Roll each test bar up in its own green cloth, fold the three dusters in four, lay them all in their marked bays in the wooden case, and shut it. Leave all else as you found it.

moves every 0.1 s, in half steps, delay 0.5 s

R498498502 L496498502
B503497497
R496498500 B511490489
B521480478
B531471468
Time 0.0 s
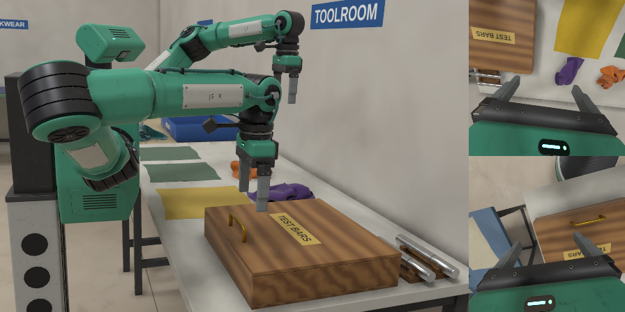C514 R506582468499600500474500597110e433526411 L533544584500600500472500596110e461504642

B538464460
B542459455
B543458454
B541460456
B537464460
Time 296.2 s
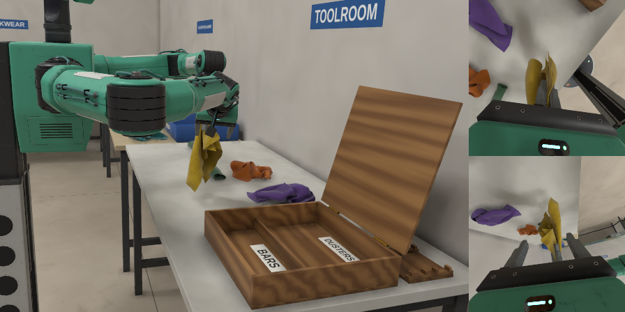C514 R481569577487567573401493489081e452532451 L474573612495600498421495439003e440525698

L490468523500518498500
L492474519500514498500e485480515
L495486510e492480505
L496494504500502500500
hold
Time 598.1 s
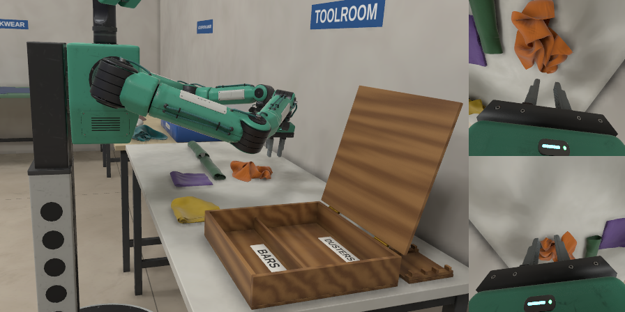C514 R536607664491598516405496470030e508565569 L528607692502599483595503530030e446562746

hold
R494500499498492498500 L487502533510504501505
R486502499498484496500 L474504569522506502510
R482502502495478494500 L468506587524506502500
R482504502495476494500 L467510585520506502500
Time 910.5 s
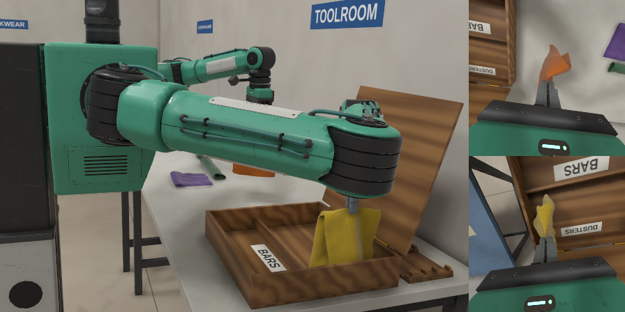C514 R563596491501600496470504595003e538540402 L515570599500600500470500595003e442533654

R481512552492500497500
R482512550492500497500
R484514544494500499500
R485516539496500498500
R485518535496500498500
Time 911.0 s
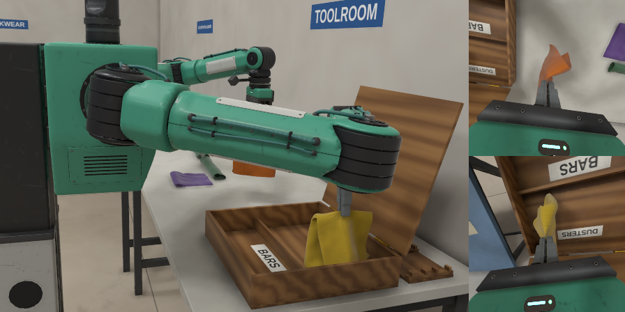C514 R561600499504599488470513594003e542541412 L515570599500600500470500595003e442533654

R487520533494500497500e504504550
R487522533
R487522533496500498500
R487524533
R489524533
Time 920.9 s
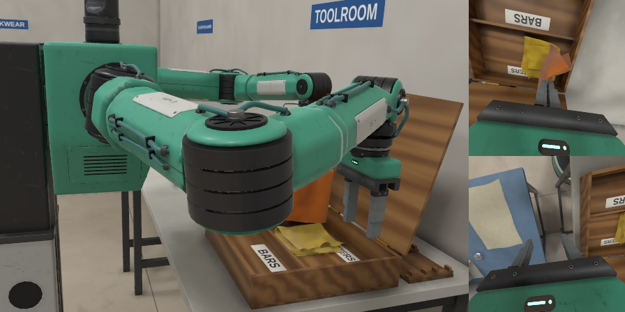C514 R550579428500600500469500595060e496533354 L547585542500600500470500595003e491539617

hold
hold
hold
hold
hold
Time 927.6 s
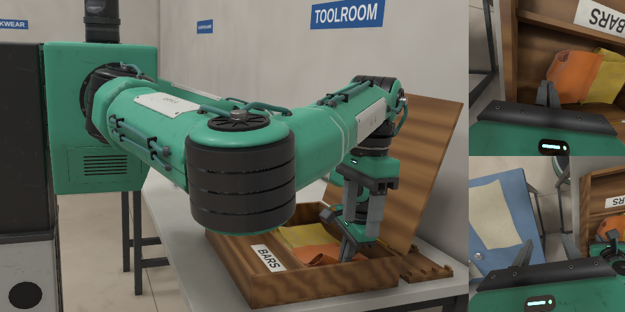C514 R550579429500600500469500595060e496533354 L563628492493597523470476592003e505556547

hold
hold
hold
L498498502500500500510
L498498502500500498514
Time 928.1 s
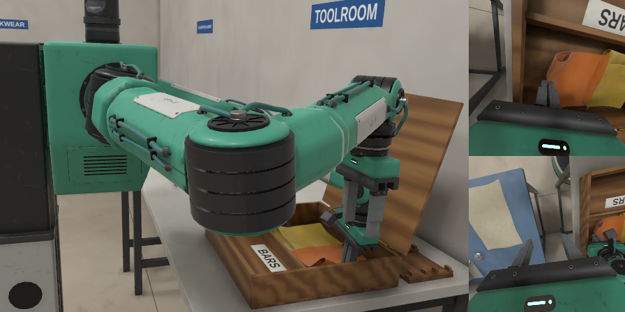C514 R550579429500600500469500595060e496533354 L564630489494598518470481594003e505557547

L496498500498500498500
L496498502
hold
L498498498
L499498494498500500500
L499498490494500499500
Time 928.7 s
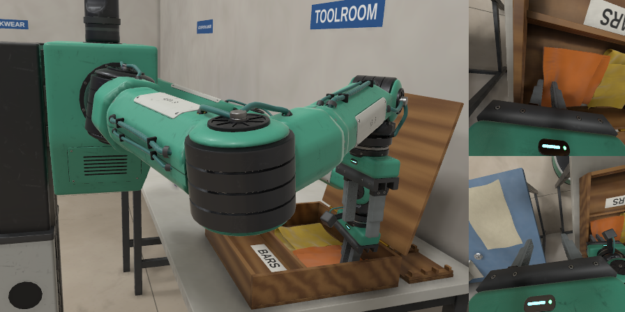C514 R550579429500600500469500595060e496533354 L565630489494598517470482594017e505557546

L501498488490500497500
L503496488488500495500
L501496490488500495500e501498512
L499494492490500495500
L500486496492500497500
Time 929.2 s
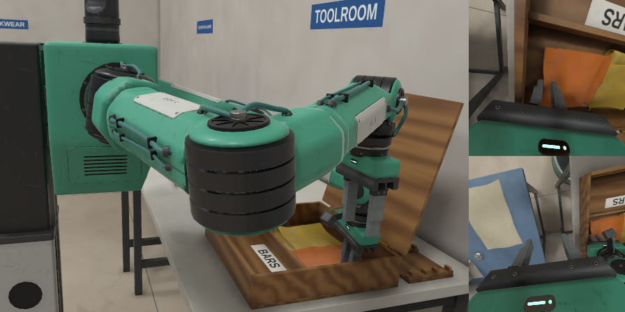C514 R550579429500600500469500595060e496533354 L565630488494599516470483594017e505557546

L498478498
L498466502
L496456504498500500500
L491440515496500498500
L488428527496500498500
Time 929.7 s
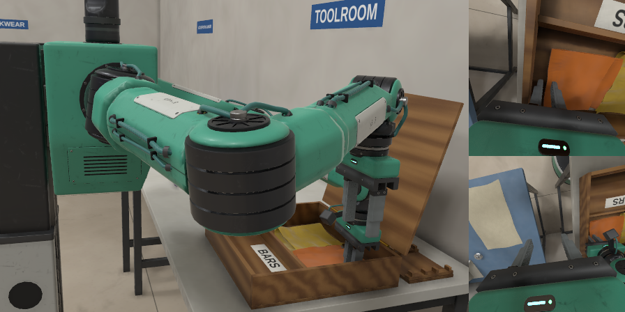C514 R550579429500600500469500595060e496533354 L566629485498600506469493595017e505557550

L487428535496500498500e507468554
L487436535496500498500e504470550
L490460521e502484526
L495486507e500494504
hold
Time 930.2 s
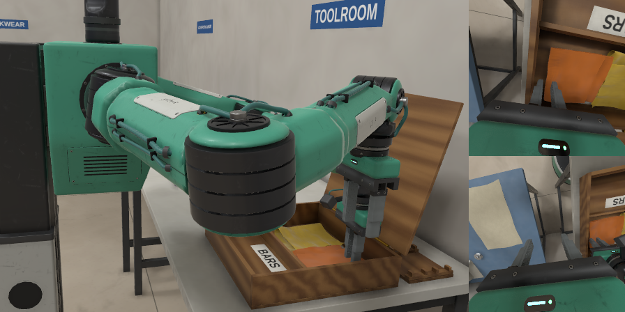C514 R550579429500600500469500595060e496533354 L565620485499600503469497595017e506554556

hold
L484490524500502500503
L472482549500504500504
R496496504500500498500 L466478569500504500500
L461476576500506500500
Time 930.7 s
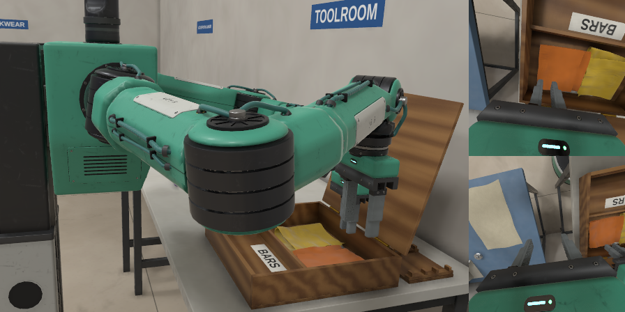C514 R550579429500600500469500595060e496533354 L564607492500600500469500595017e507548567

L457474580500508500500e482490586
L455474584500508502504e476488589
L453478584500508502500e472488587
L451482585500508500500
L451486583500510500500
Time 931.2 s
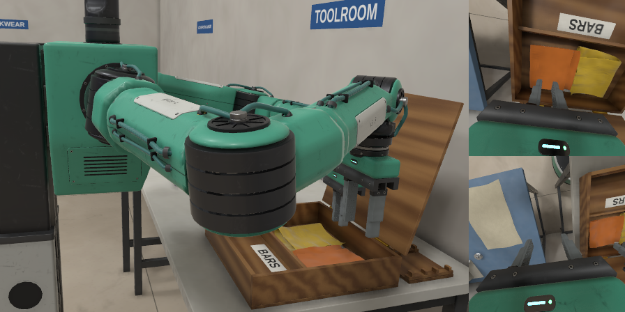C514 R550579429500600500469500595060e496533354 L559605500500600500471500596021e506548577

L453490579500510502504
L451492577500512502500
L449492579500514500500
L447492581500516500500
L445492581502518502503e444488571
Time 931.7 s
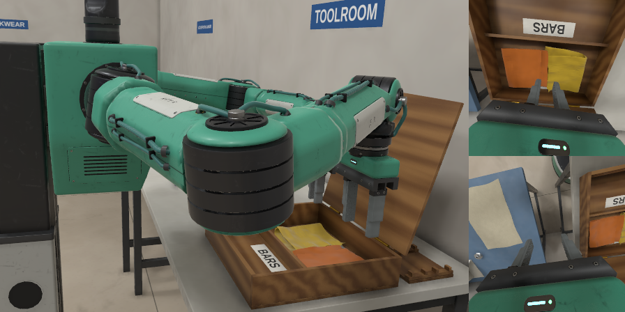C514 R550579429500600500469500595060e496533354 L548599522500600500479500598025e499545602

L443492579502520502500
L443492579500520500500
L441494580500520500500
L441494580500520500503
L441494580500522502500
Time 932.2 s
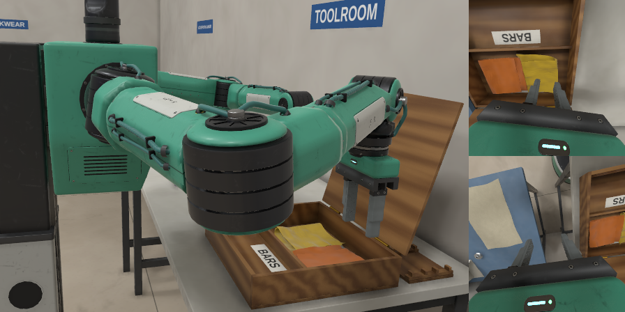C514 R550579429500600500469500595060e495533354 L535597543500600500491501600029e486545623

L441496580500524502500e416488554
L441496580502524500500e410484552
L439496580502522500504
L439496578500522500500
L440496576500524500500
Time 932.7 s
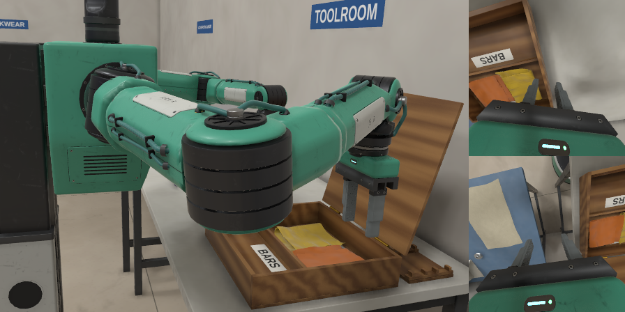C514 R550578429500600500469500595060e495533354 L520595564500600500509500600035e467543641

L442496573502524502500
L444496573502524502503
L446498571500522500500
L446498571500522500500
L446498569500522500500
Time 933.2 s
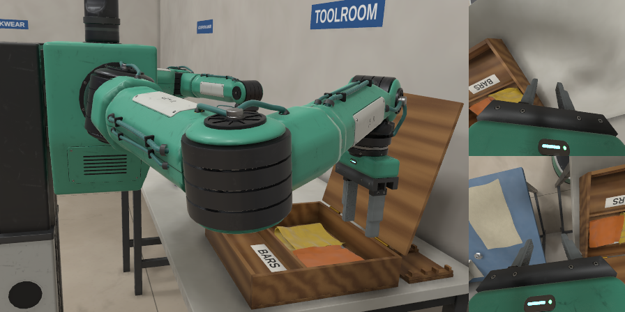C514 R550578429500600500469500595060e495533354 L504594585500600500531500595039e441539654

L448498567500522500500
L450500567502522500500
L450502567502520500503
L448506567502522500500
L448510569502522500500
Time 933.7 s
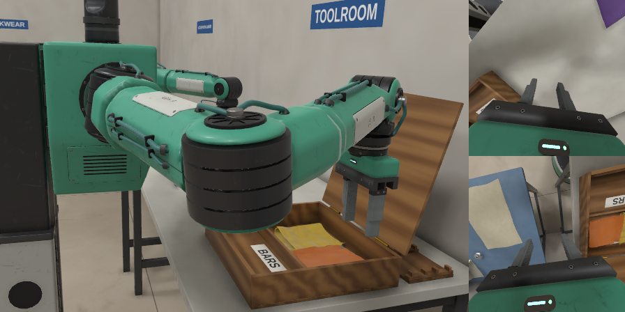C514 R550578429500600500469500595060e496533354 L490594605500600500551500586042e414537660

L446514571502524498500
L446516571502524498500
L446520569502524500500
L448520567502524500500e440490477
L450522567502524498500e446494477
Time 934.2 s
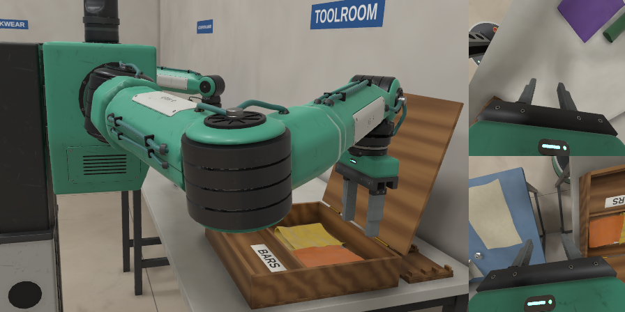C514 R550578429500600500469500595060e496533354 L476594623500600500567500574045e390533658

L452522565500522498500e454494478
L451520563500522500500
L453522558502522500500
R498500498 L459522554502520498500
L462520550502518498500
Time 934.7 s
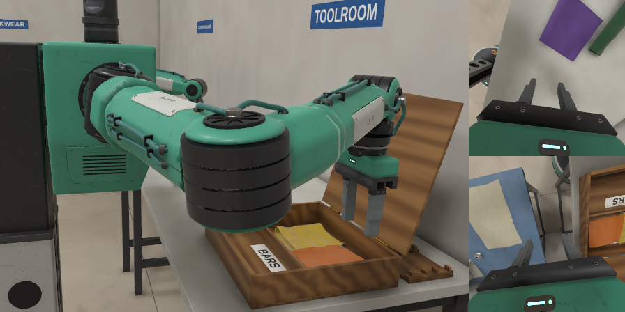C514 R550578429500600500469500595060e496533354 L462599642501600501582498557045e370528652

L464516543502516500500
L469514537502514500500
L475510532502510500500
L480508524500508500500
L487504513500506500500
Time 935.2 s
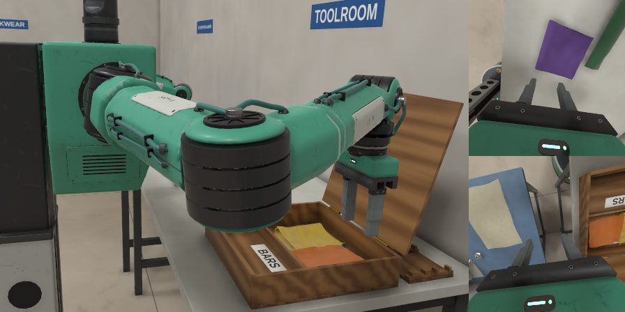C514 R550578429500600500469500595060e496533354 L450606659503600501592497540045e359526647

hold
hold
hold
hold
hold
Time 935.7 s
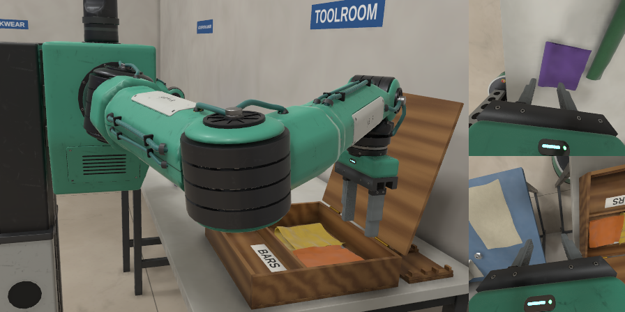C514 R550578429500600500469500595060e496533354 L442610668503600501596497529045e355524644

L500498498
L500498496
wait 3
L492530501500500498497e502508502
L484564501
L482578502
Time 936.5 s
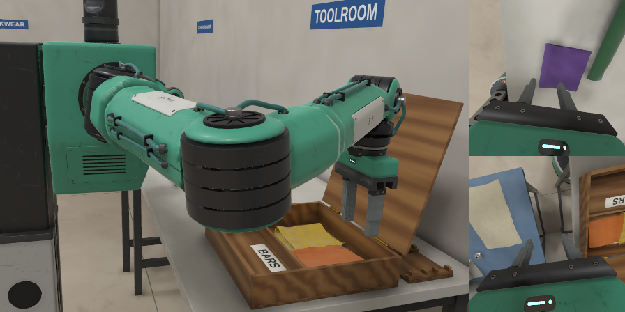C514 R550578429500600500469500595060e496533354 L442610669503600501596497527045e355524644

L484574501
L490560499
L496544498
L500530498502500498497
L498520498502500500497
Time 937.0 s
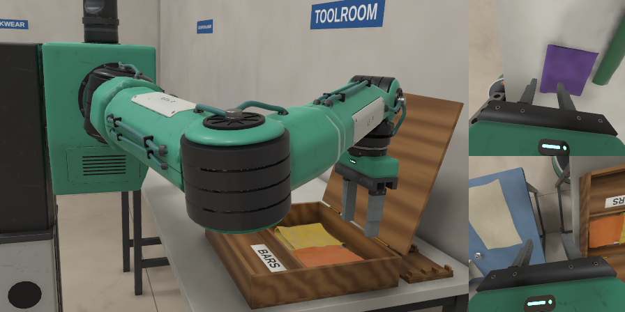C514 R550578429500600500469500595060e496533354 L440619669504600501596496527042e356525645

L498510498
hold
hold
hold
hold
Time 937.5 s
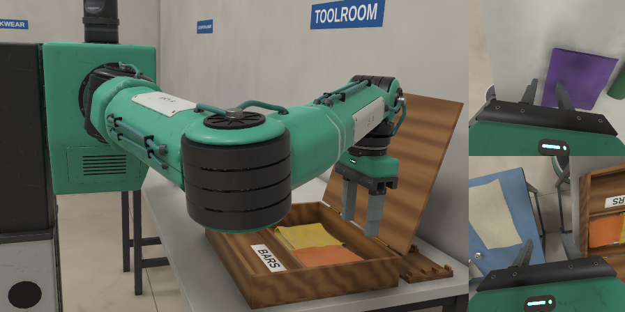C514 R550578429500600500469500595060e496533354 L438632669504600501596496527039e361525648

hold
L500508500
L498518500
L498518498
L498512498
L498506498
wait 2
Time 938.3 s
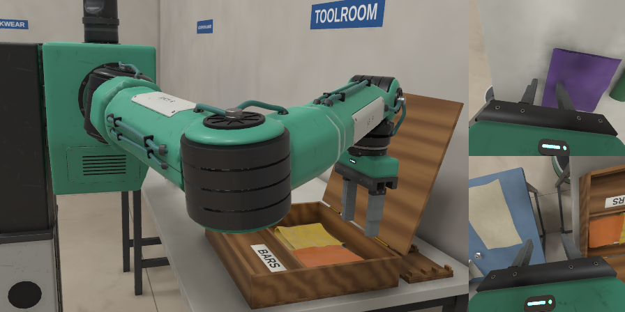C514 R550578429500600500469500595060e496533354 L438634669504600502596496527039e362526648

L502504500498500500494
L506504501498500500487
L508504501
L506504501500502502494
L506504501
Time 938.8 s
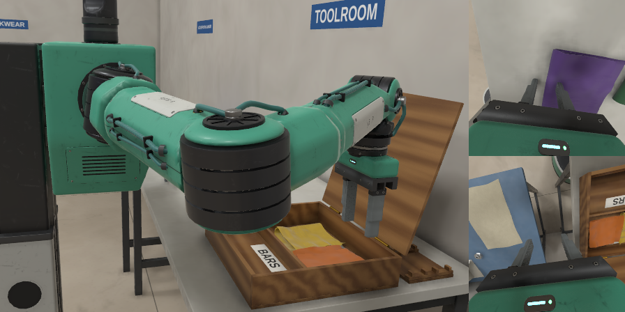C514 R550579429500600500469500595060e496533354 L438636669504600502596495527039e363526649

L506504501500500500492
L506504501
L506504501500500500495
L506504501
L506504501500500500497
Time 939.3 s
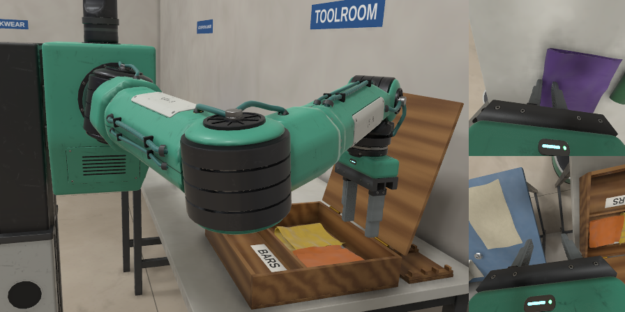C514 R550579429500600500469500595060e496533354 L440636670504600502596495527020e365527650

L506504501
L506504501
L506504501
hold
hold
